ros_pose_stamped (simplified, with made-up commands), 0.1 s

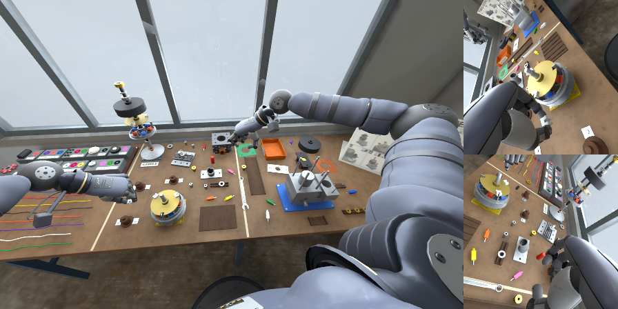R 520 -259 973, 0 0 -100, 56 83 0, 20, tips 17 22 106, 17 72 108, 6 43 74, -10 40 66, -21 39 60. L 513 183 897, 17 -3 -99, 19 98 0, 4, tips 16 -33 124, 16 -61 125, 7 -45 63, -10 -42 56, -22 -42 51. Base. Head -24 45. Camera 124 -33 1389, 65 -29 -71, -41 -91 0
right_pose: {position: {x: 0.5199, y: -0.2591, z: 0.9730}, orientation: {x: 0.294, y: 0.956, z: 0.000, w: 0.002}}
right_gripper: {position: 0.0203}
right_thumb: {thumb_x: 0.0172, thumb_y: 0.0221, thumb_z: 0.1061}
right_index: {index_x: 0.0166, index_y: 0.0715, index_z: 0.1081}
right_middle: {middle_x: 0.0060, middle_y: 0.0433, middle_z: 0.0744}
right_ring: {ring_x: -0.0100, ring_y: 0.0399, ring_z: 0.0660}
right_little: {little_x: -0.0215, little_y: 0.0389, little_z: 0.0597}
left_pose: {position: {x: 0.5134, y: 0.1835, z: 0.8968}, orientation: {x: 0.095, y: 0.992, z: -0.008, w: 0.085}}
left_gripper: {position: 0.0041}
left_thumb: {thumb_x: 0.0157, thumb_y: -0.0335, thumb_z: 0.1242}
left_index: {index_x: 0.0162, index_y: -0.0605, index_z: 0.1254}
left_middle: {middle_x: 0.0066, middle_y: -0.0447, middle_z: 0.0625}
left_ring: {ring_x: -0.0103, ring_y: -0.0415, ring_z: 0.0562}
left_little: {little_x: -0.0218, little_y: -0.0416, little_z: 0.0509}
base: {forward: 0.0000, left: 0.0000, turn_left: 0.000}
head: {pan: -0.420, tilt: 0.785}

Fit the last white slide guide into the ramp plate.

right_pose: {position: {x: 0.5200, y: -0.2595, z: 0.9724}, orientation: {x: 0.294, y: 0.956, z: 0.000, w: 0.002}}
right_gripper: {position: 0.0206}
right_thumb: {thumb_x: 0.0171, thumb_y: 0.0220, thumb_z: 0.1061}
right_index: {index_x: 0.0165, index_y: 0.0721, index_z: 0.1082}
right_middle: {middle_x: 0.0061, middle_y: 0.0433, middle_z: 0.0737}
right_ring: {ring_x: -0.0100, ring_y: 0.0399, ring_z: 0.0651}
right_little: {little_x: -0.0215, little_y: 0.0390, little_z: 0.0591}
left_pose: {position: {x: 0.4799, y: 0.1424, z: 0.9087}, orientation: {x: 0.125, y: 0.988, z: -0.010, w: 0.085}}
left_gripper: {position: 0.0000}
left_thumb: {thumb_x: 0.0171, thumb_y: -0.0441, thumb_z: 0.1211}
left_index: {index_x: 0.0172, index_y: -0.0496, index_z: 0.1216}
left_middle: {middle_x: 0.0066, middle_y: -0.0448, middle_z: 0.0622}
left_ring: {ring_x: -0.0103, ring_y: -0.0435, ring_z: 0.0551}
left_little: {little_x: -0.0214, little_y: -0.0417, little_z: 0.0506}
